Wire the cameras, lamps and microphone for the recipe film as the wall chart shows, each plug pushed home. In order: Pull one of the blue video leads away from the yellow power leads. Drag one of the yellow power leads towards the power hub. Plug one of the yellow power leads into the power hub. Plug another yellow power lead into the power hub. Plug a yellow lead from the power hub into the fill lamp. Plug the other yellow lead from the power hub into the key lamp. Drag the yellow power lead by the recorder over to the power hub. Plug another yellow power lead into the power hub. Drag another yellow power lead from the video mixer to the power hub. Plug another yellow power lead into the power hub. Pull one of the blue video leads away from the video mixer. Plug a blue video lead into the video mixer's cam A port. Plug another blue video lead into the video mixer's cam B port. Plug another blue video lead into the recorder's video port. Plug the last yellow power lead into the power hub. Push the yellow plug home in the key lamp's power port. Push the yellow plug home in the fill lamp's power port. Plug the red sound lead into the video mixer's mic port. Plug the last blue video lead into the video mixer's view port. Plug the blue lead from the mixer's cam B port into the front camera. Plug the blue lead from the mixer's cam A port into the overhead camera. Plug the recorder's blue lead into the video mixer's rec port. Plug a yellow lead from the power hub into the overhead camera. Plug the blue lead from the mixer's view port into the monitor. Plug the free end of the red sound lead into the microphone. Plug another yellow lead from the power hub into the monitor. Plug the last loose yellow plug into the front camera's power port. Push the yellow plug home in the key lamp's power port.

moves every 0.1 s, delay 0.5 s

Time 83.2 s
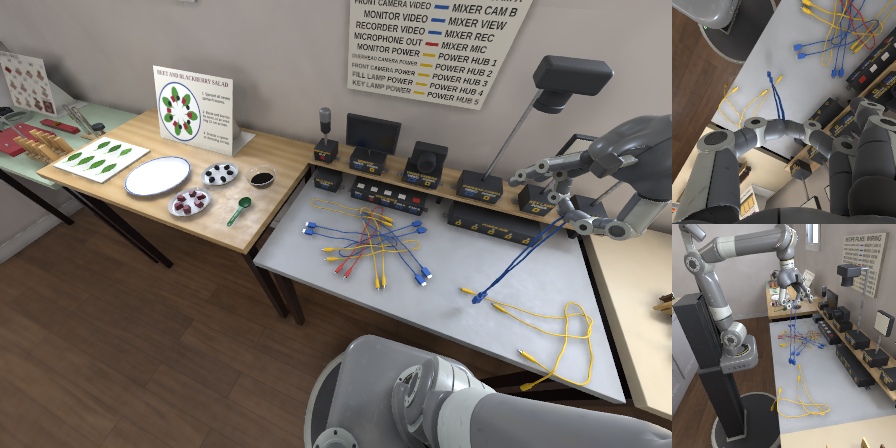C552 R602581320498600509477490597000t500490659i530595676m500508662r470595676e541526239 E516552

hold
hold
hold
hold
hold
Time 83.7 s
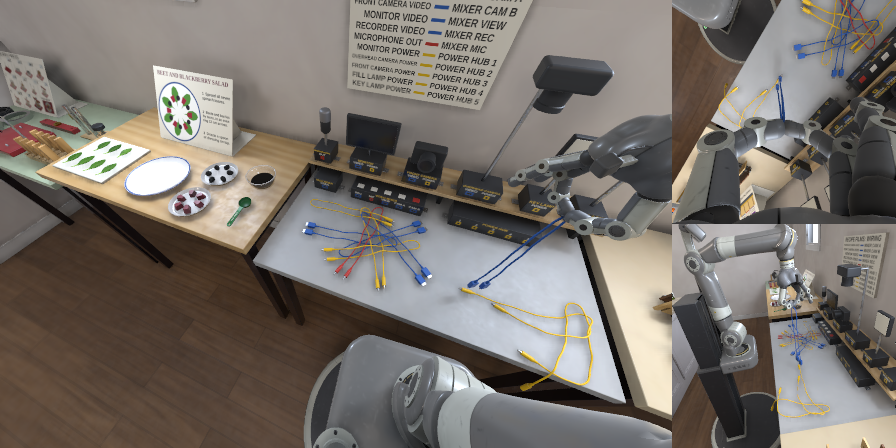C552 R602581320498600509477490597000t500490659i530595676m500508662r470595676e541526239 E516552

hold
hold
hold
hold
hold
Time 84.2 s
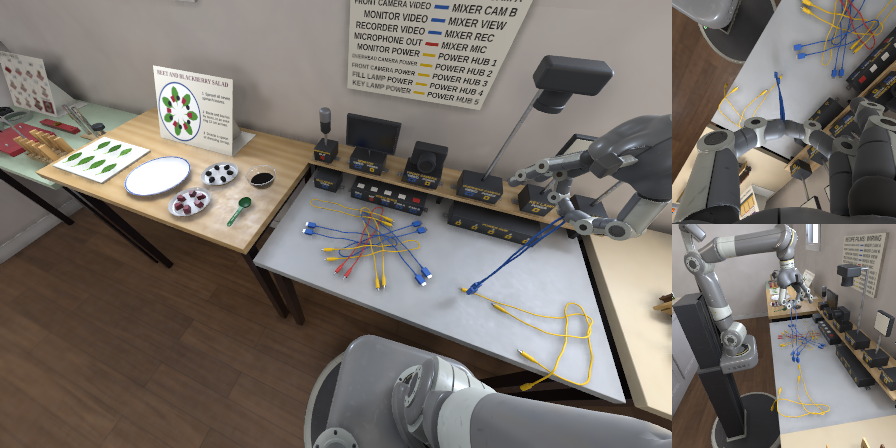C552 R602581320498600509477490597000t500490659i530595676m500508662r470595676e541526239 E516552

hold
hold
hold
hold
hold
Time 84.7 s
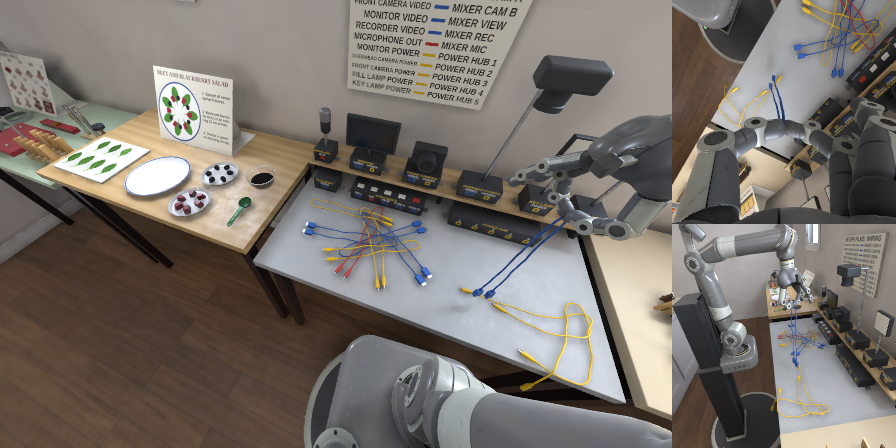C552 R602581320498600509477490597000t500490659i530595676m500508662r470595676e541526239 E516552

hold
hold
hold
hold
hold
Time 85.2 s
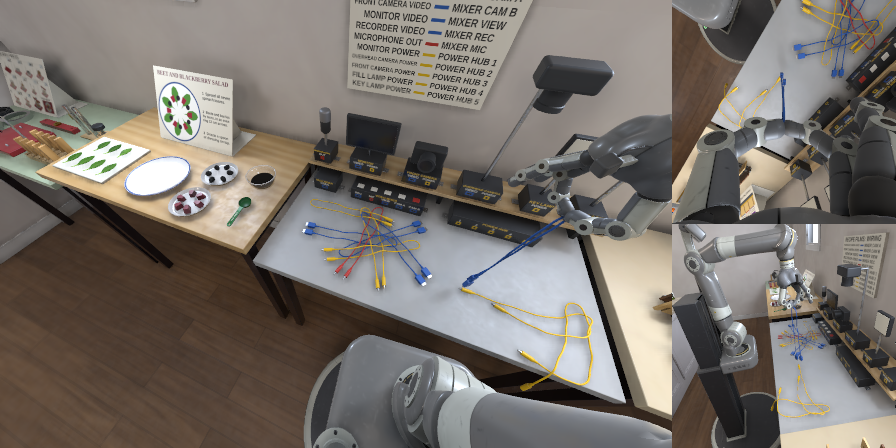C552 R602581320498600509477490597000t500490659i530595676m500508662r470595676e541526239 E516552

hold
hold
hold
hold
hold
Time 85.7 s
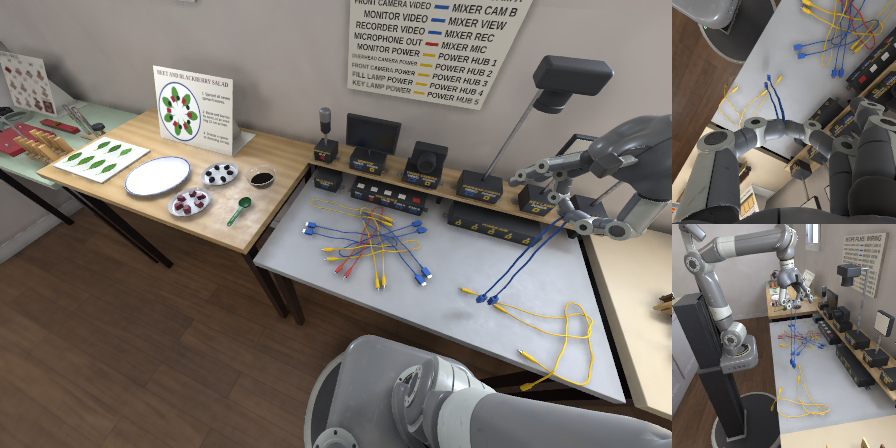C552 R602581320498600509477490597000t500490659i530595676m500508662r470595676e541526239 E516552

hold
hold
hold
hold
hold
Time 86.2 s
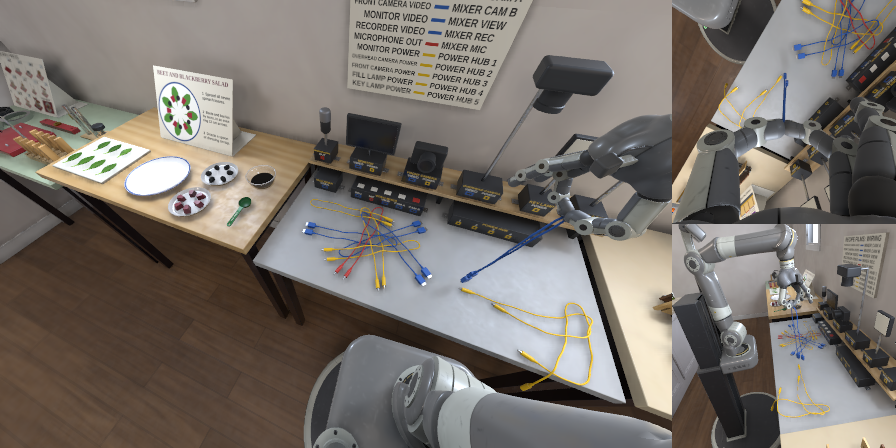C552 R602581320498600509477490597000t500490659i530595676m500508662r470595676e541526239 E516552

hold
hold
hold
hold
hold
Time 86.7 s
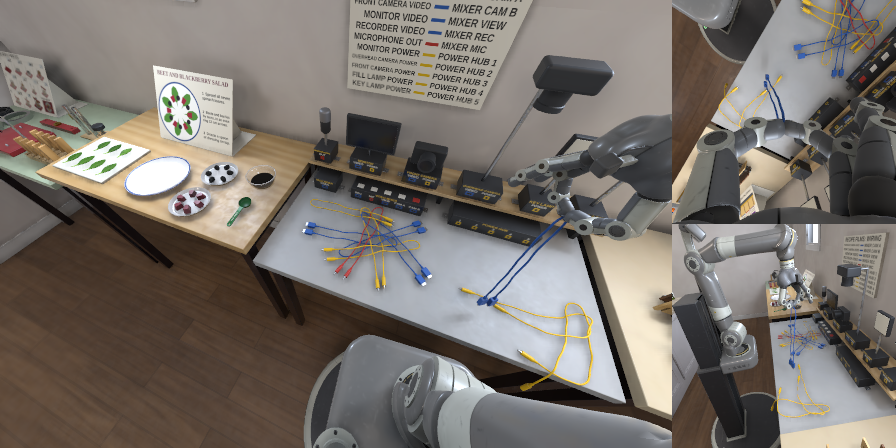C552 R602581320498600509477490597000t500490659i530595676m500508662r470595676e541526239 E516552

hold
hold
hold
hold
hold
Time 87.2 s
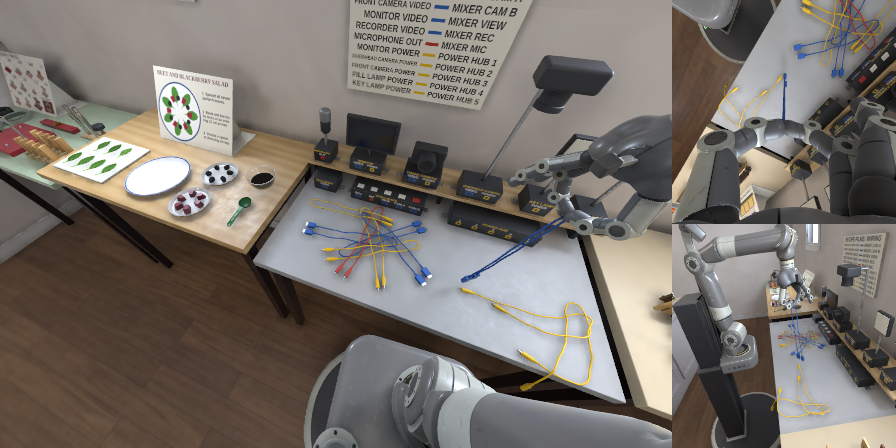C552 R602581320498600509477490597000t500490659i530595676m500508662r470595676e541526239 E516552

hold
hold
hold
hold
hold
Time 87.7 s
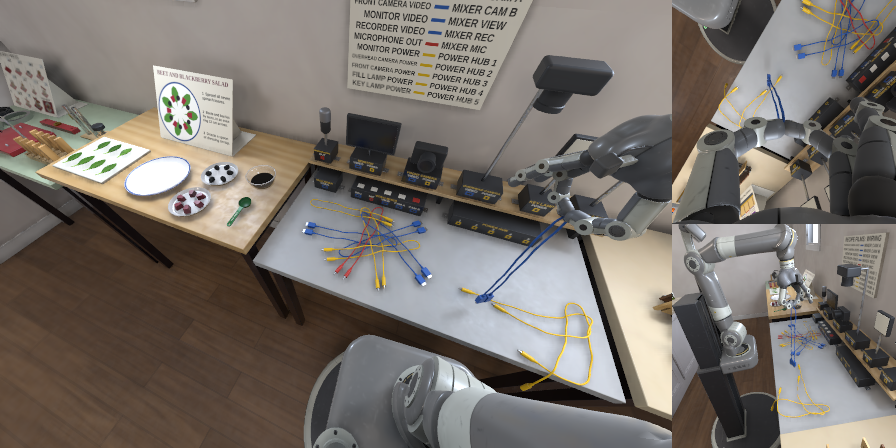C552 R602581320498600509477490597000t500490659i530595676m500508662r470595676e541526239 E516552

hold
hold
hold
hold
hold
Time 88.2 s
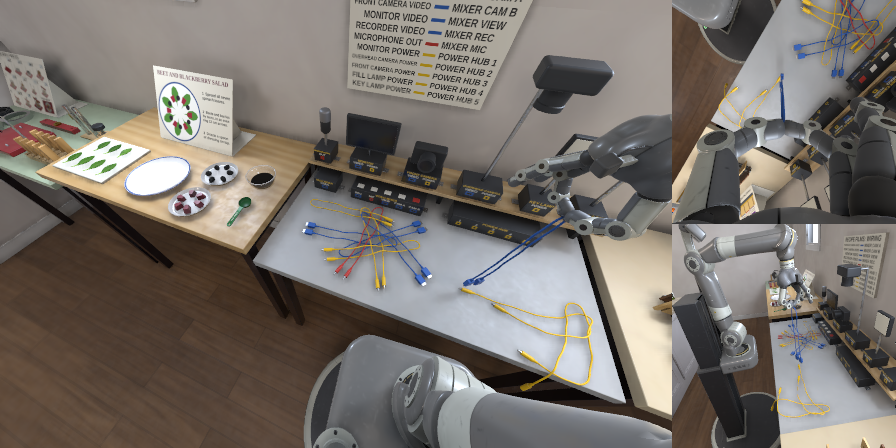C552 R602581320498600509477490597000t500490659i530595676m500508662r470595676e541526239 E516552

hold
hold
hold
hold
hold
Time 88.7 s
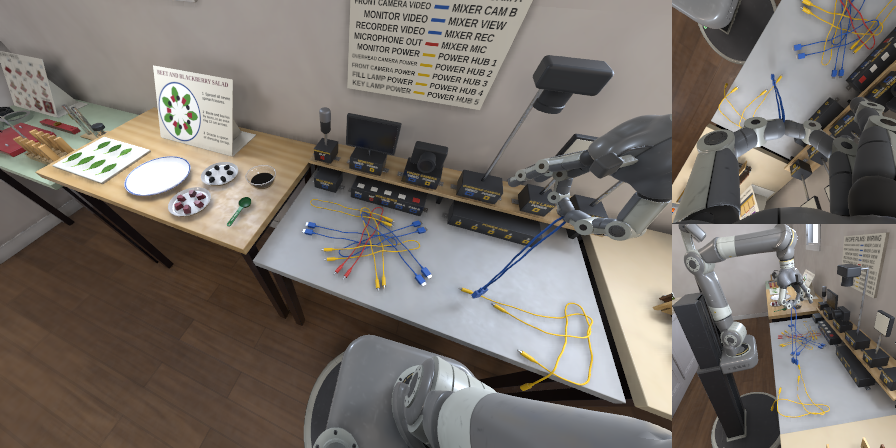C552 R602581320498600509477490597000t500490659i530595676m500508662r470595676e541526239 E516552

hold
hold
hold
hold
hold
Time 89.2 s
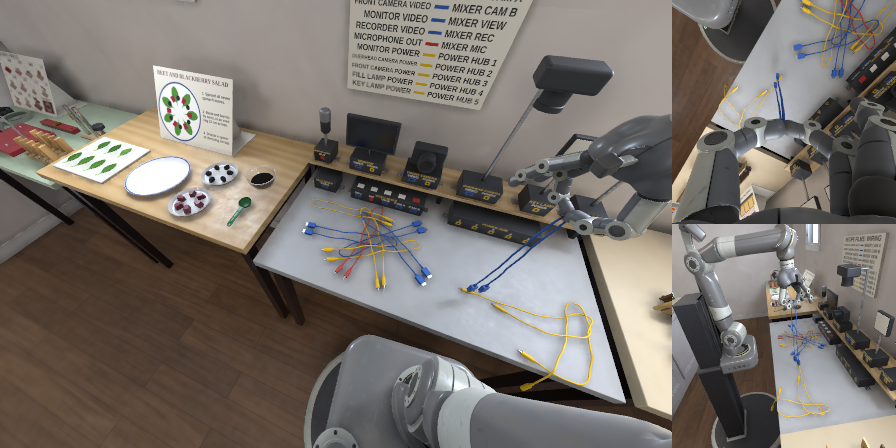C552 R602581320498600509477490597000t500490659i530595676m500508662r470595676e541526239 E516552

hold
hold
hold
hold
hold
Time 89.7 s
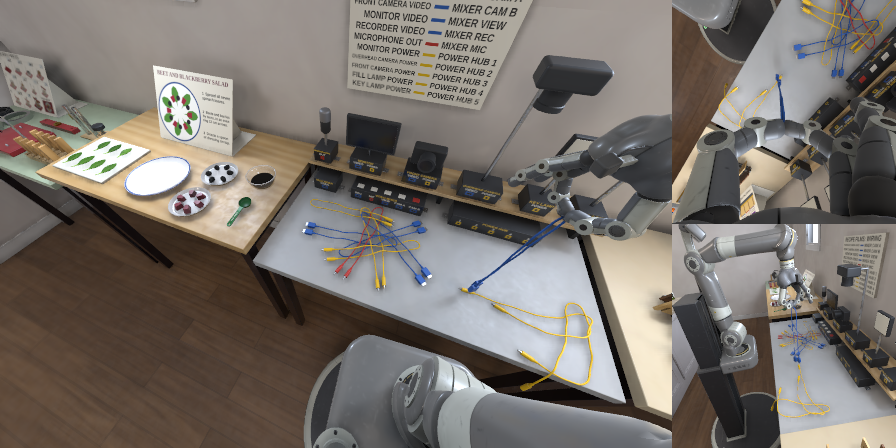C552 R602581320498600509477490597000t500490659i530595676m500508662r470595676e541526239 E516552

hold
hold
hold
hold
hold
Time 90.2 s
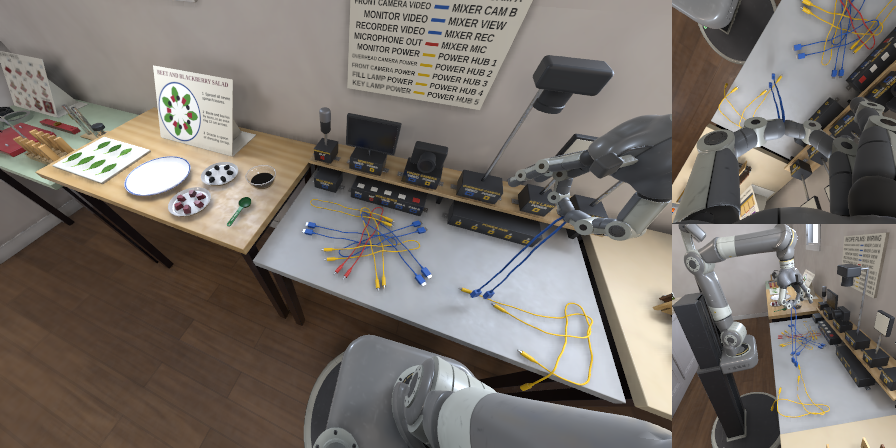C552 R602581320498600509477490597000t500490659i530595676m500508662r470595676e541526239 E516552

hold
hold
hold
hold
hold
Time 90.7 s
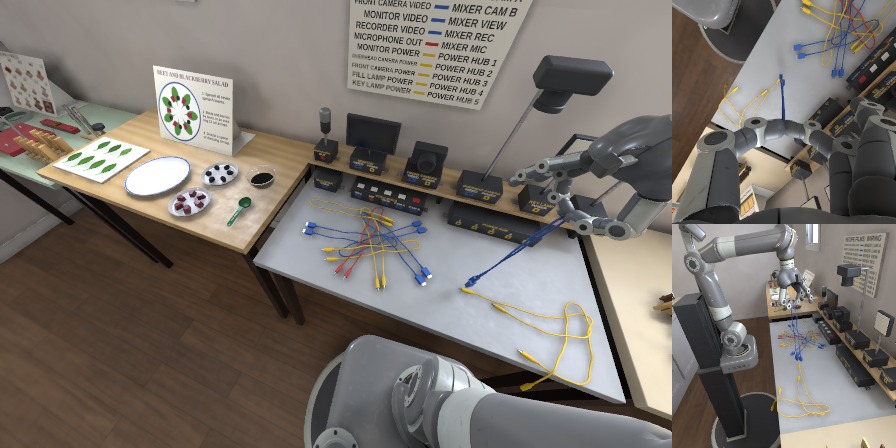C552 R602581320498600509477490597000t500490659i530595676m500508662r470595676e541526239 E516552

hold
hold
hold
hold
hold
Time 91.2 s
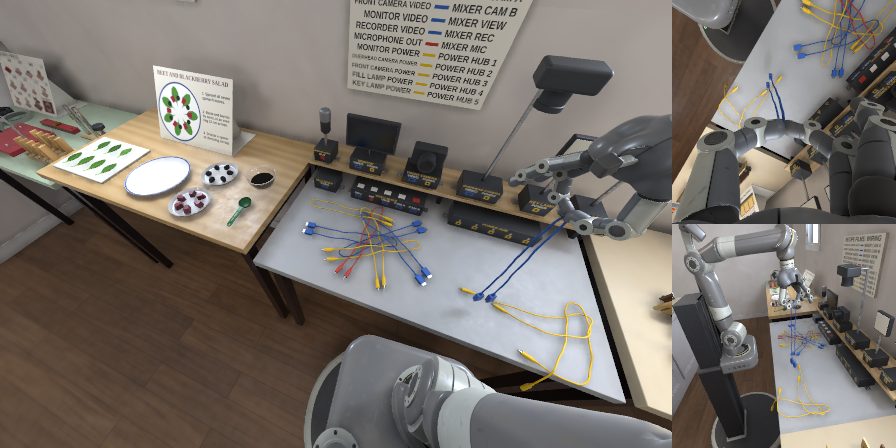C552 R602581320498600509477490597000t500490659i530595676m500508662r470595676e541526239 E516552

hold
hold
hold
hold
hold
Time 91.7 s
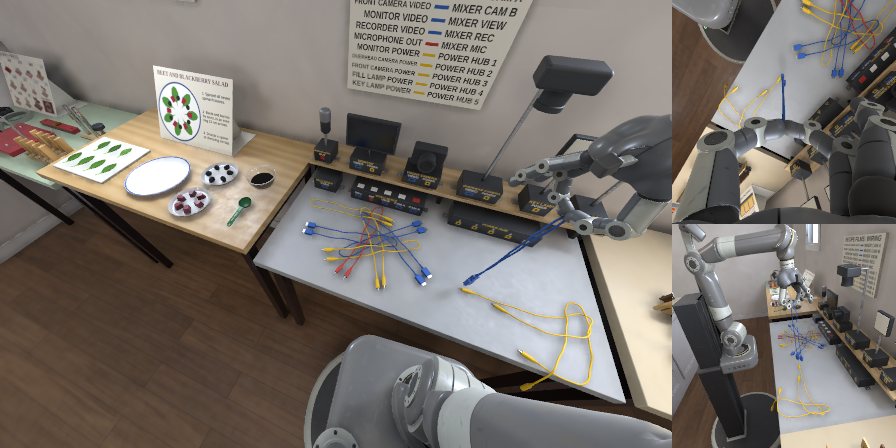C552 R602581320498600509477490597000t500490659i530595676m500508662r470595676e541526239 E516552

hold
hold
hold
hold
hold
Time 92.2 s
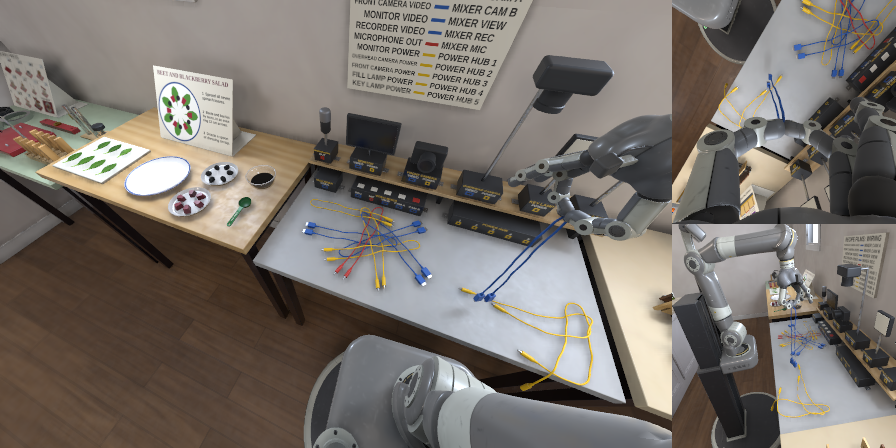C552 R602581320498600509477490597000t500490659i530595676m500508662r470595676e541526239 E516552

hold
hold
hold
hold
hold
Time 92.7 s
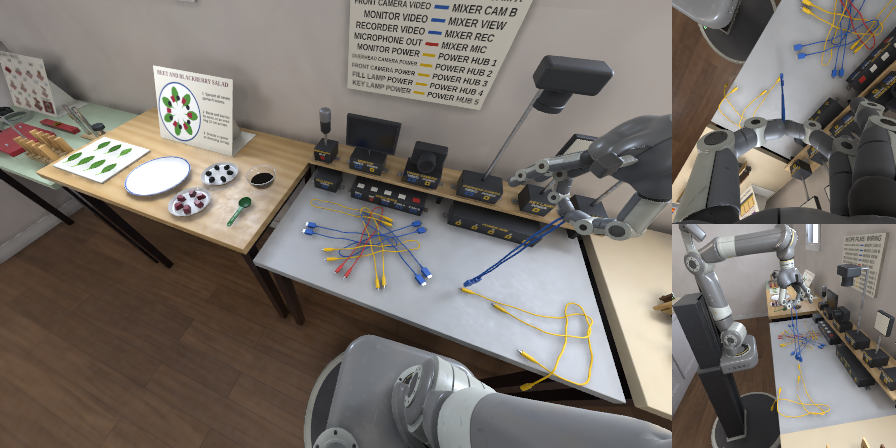C552 R602581320498600509477490597000t500490659i530595676m500508662r470595676e541526239 E516552

hold
hold
hold
hold
hold
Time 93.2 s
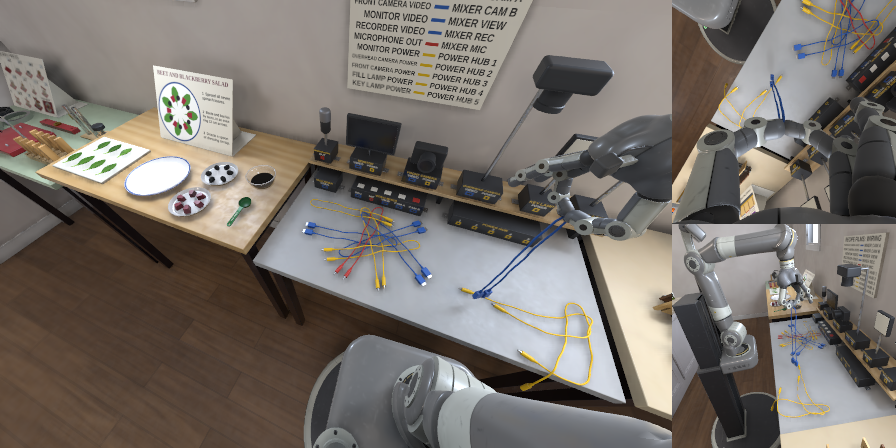C552 R602581320498600509477490597000t500490659i530595676m500508662r470595676e541526239 E516552

hold
hold
hold
hold
hold
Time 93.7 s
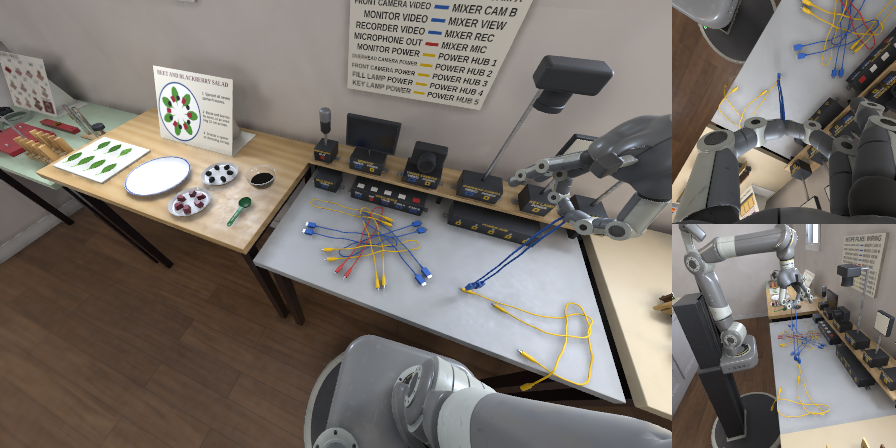C552 R602581320498600509477490597000t500490659i530595676m500508662r470595676e541526239 E516552

hold
hold
hold
hold
hold
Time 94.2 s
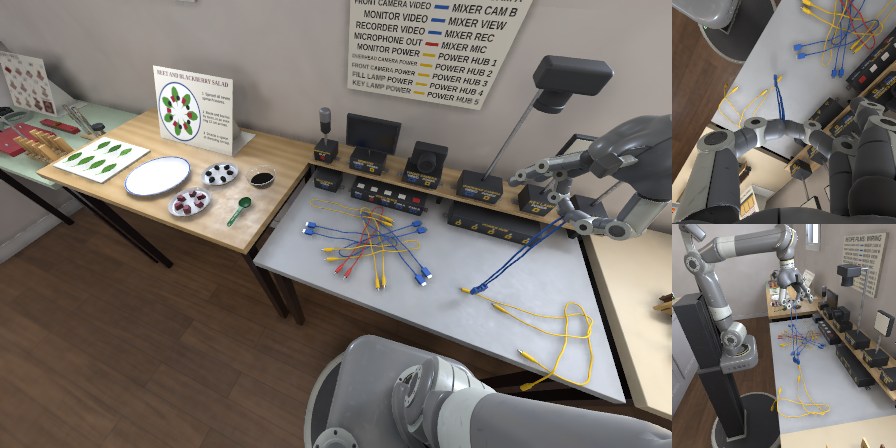C552 R602581320498600509477490597000t500490659i530595676m500508662r470595676e541526239 E516552

hold
hold
hold
hold
hold
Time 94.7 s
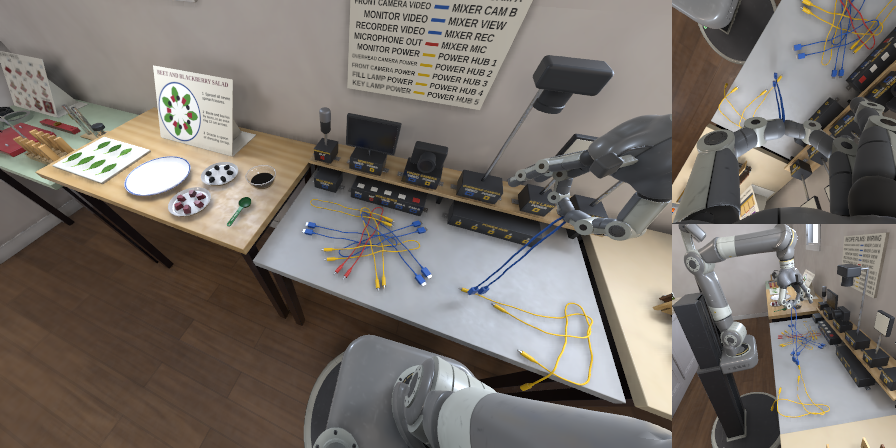C552 R602581320498600509477490597000t500490659i530595676m500508662r470595676e541526239 E516552

hold
hold
hold
hold
hold
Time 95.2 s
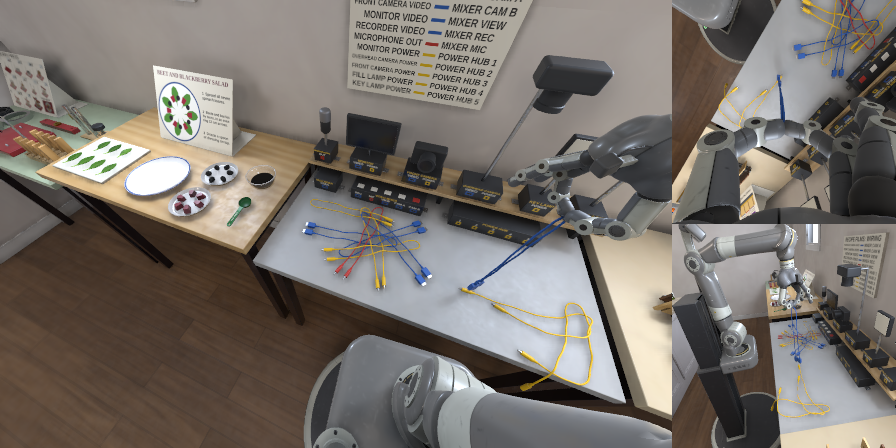C552 R602581320498600509477490597000t500490659i530595676m500508662r470595676e541526239 E516552

hold
hold
hold
hold
hold
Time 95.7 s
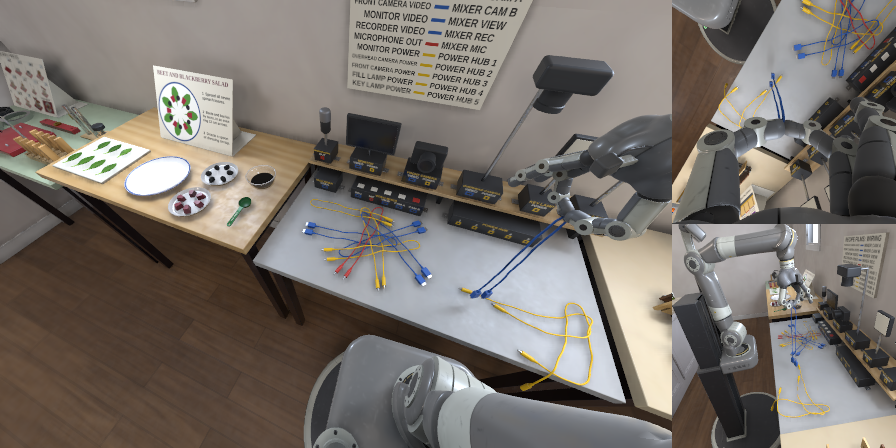C552 R602581320498600509477490597000t500490659i530595676m500508662r470595676e541526239 E516552

hold
hold
hold
hold
hold
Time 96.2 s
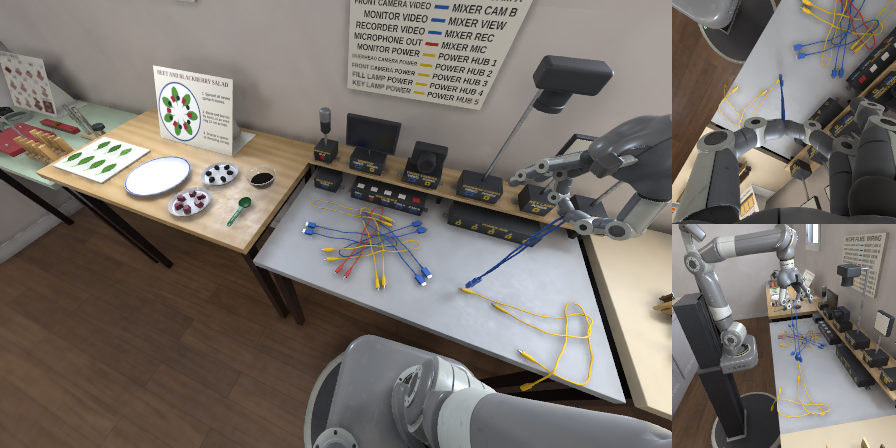C552 R602581320498600509477490597000t500490659i530595676m500508662r470595676e541526239 E516552

hold
hold
hold
hold
hold
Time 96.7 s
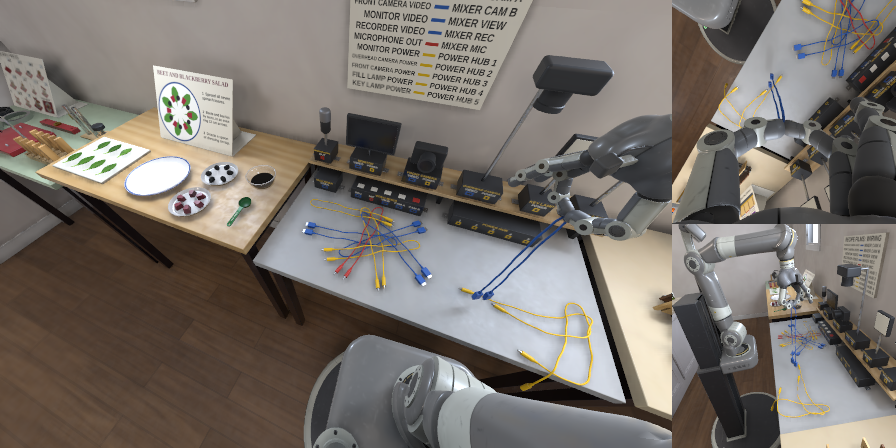C552 R602581320498600509477490597000t500490659i530595676m500508662r470595676e541526239 E516552

hold
hold
hold
hold
hold
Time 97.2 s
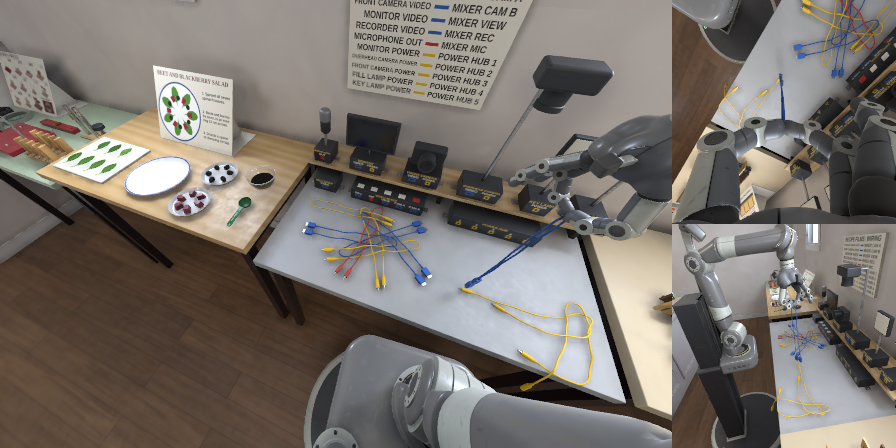C552 R602581320498600509477490597000t500490659i530595676m500508662r470595676e541526239 E516552

hold
hold
hold
hold
hold
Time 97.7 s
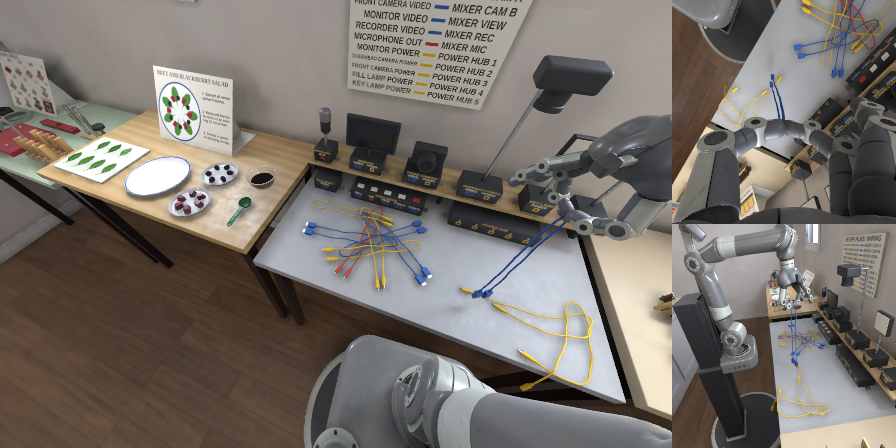C552 R602581320498600509477490597000t500490659i530595676m500508662r470595676e541526239 E516552

hold
hold
hold
hold
hold
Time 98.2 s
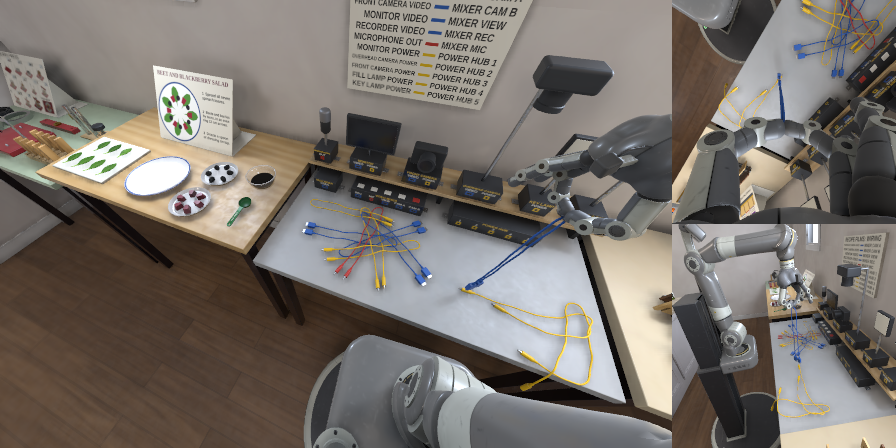C552 R602581320498600509477490597000t500490659i530595676m500508662r470595676e541526239 E516552

hold
hold
hold
hold
hold
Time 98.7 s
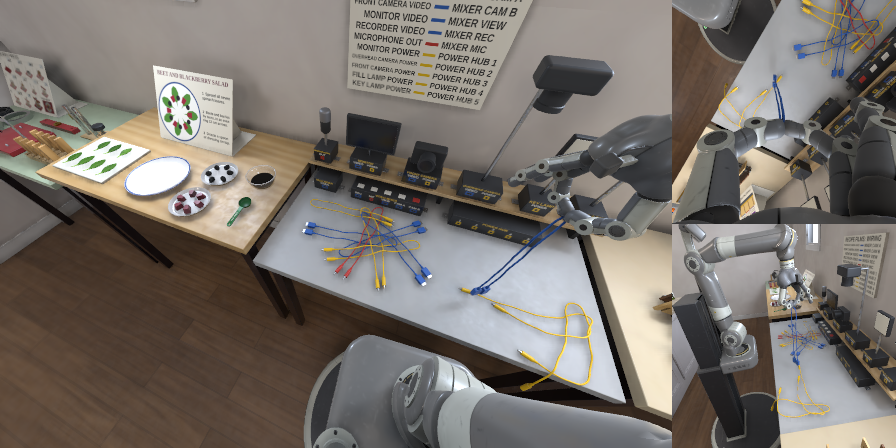C552 R602581320498600509477490597000t500490659i530595676m500508662r470595676e541526239 E516552

hold
hold
hold
hold
hold
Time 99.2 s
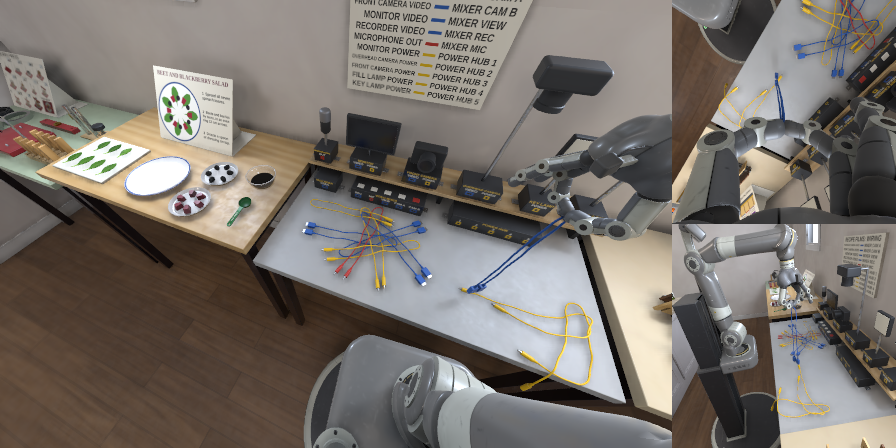C552 R602581320498600509477490597000t500490659i530595676m500508662r470595676e541526239 E516552

hold
hold
hold
hold
hold
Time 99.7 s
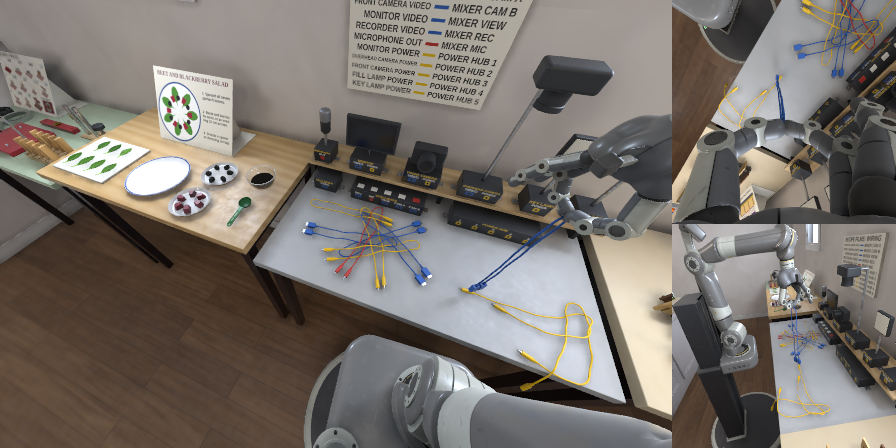C552 R602581320498600509477490597000t500490659i530595676m500508662r470595676e541526239 E516552

hold
hold
hold
hold
hold
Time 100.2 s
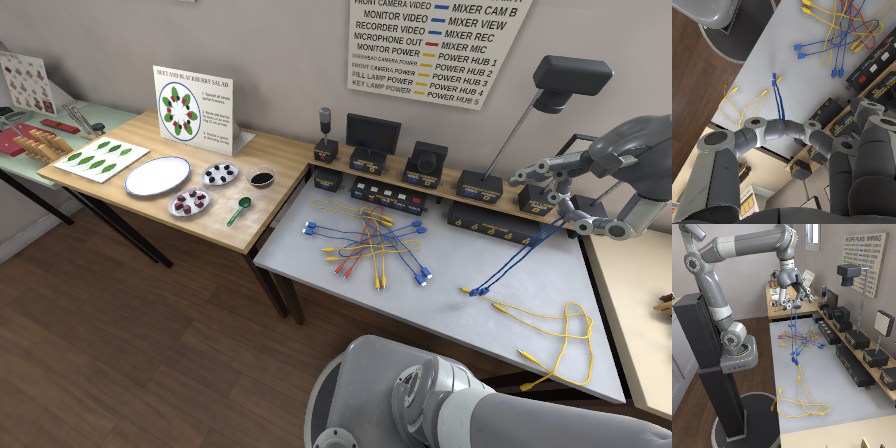C552 R602581320498600509477490597000t500490659i530595676m500508662r470595676e541526239 E516552

hold
hold
hold
hold
hold
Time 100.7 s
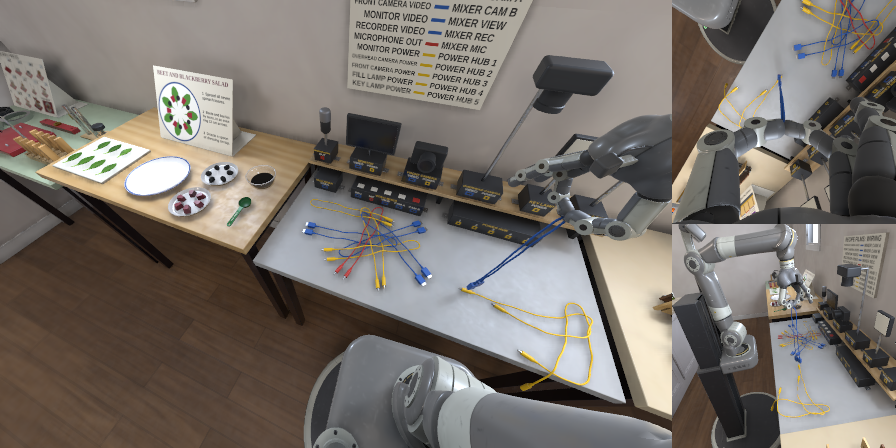C552 R602581320498600509477490597000t500490659i530595676m500508662r470595676e541526239 E516552

hold
hold
hold
hold
hold
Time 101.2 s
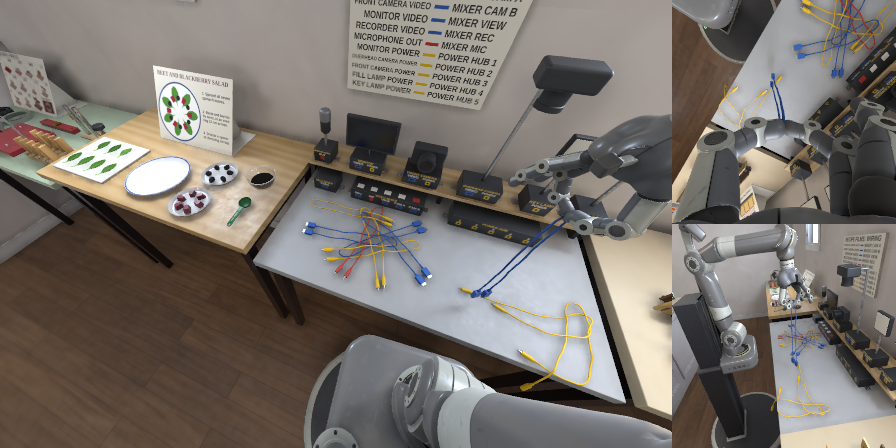C552 R602581320498600509477490597000t500490659i530595676m500508662r470595676e541526239 E516552

hold
hold
hold
hold
hold
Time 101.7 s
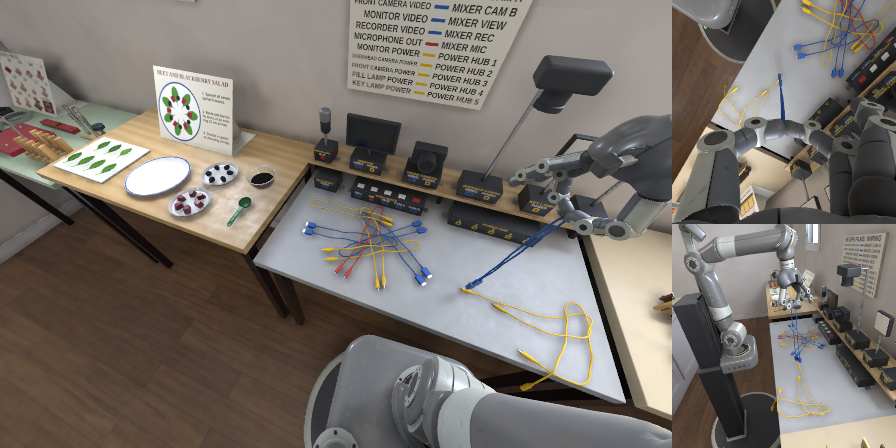C552 R602581320498600509477490597000t500490659i530595676m500508662r470595676e541526239 E516552

hold
hold
hold
hold
B496500500
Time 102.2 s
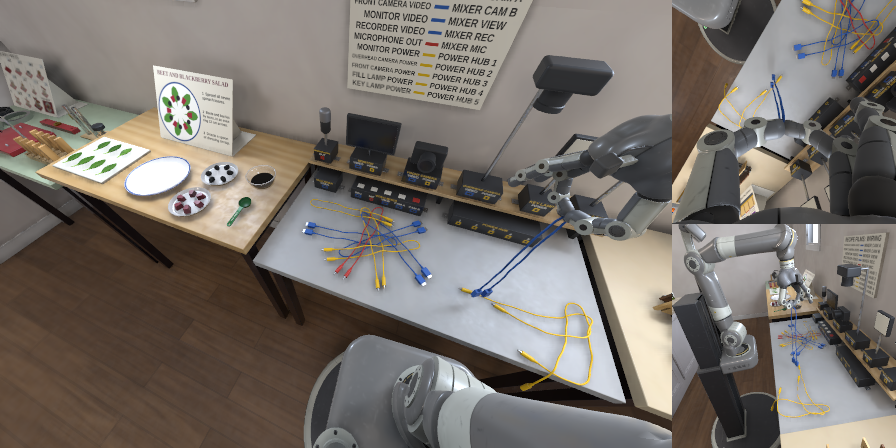C552 R602581320498600509477490597000t500490659i530595676m500508662r470595676e541526239 E516552

B485500500
B470500500
B458500500
B453500500
B458500499
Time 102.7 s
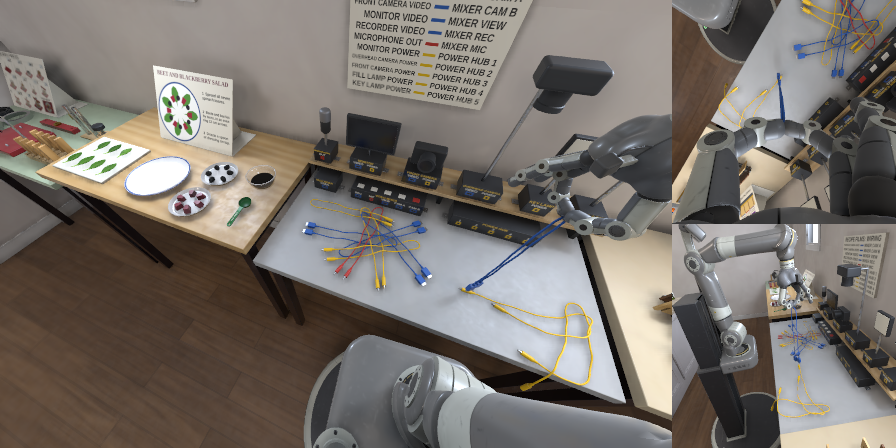C552 R602581320498600509477490597000t500490659i530595676m500508662r470595676e541526239 E516552

B470500499
B486500500
hold
hold
B500500500
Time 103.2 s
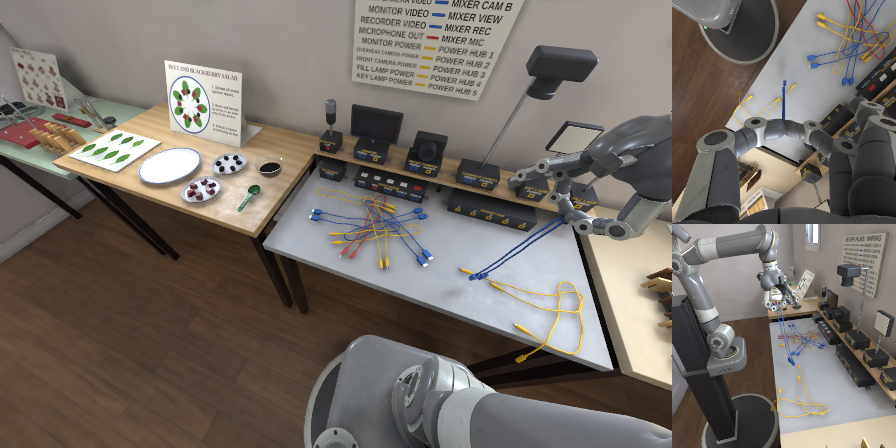C552 R602581320498600509477490597000t500490659i530595676m500508662r470595676e541526242 E516552

hold
hold
hold
hold
hold
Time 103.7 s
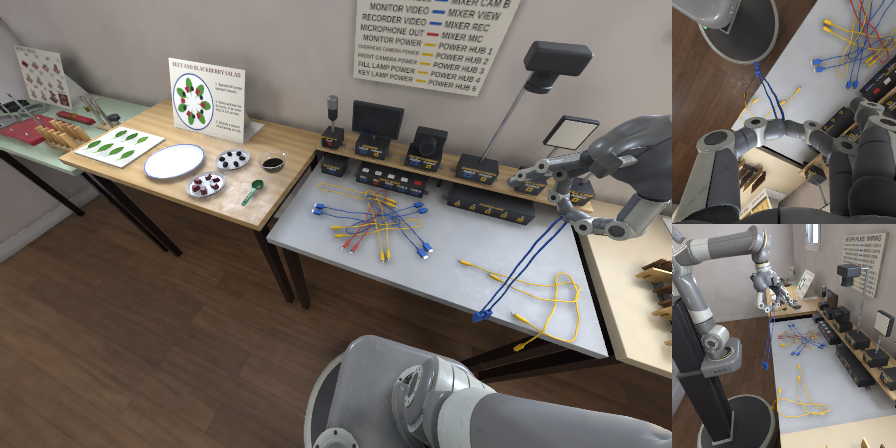C552 R602581320498600509477490597000t500490659i530595676m500508662r470595676e540526239 E516552

hold
hold
hold
hold
hold
